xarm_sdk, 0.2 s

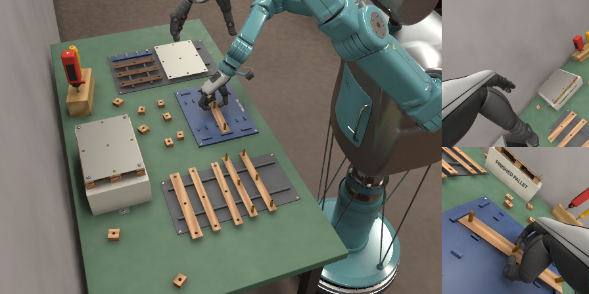R 524 -223 12, -2 10 -99, 99 16 0, 14, tips 17 26 107, 18 65 109, 6 44 63. L 606 144 535, 7 0 -100, -100 0 -7, 96, tips 15 12 123, 21 -106 124, 4 -106 125. Base. Camera 732 961 1016, -14 -70 -70, -98 19 0
right.set_servo_cartesian([524.2, -222.9, 12.2, 180.0, -6.0, 99.4])
right.set_gripper_position(122)
right.move_thumb(17.2, 26.1, 107.2)
right.move_index(17.6, 65.2, 108.8)
right.move_middle(6.4, 44.5, 62.7)
left.set_servo_cartesian([606.1, 144.5, 534.8, -176.0, 0.2, -90.1])
left.set_gripper_position(850)
left.move_thumb(15.2, 12.0, 123.1)
left.move_index(21.2, -105.7, 124.2)
left.move_middle(4.1, -106.2, 125.3)
base.move(0.0, 0.0, 0.0)

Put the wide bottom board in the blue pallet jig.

right.set_servo_cartesian([523.9, -223.0, 11.3, 179.9, -9.1, 99.5])
right.set_gripper_position(0)
right.move_thumb(17.3, 30.4, 104.9)
right.move_index(18.7, 58.6, 106.1)
right.move_middle(6.5, 44.5, 62.7)
left.set_servo_cartesian([605.9, 144.5, 534.7, -176.0, 0.2, -90.1])
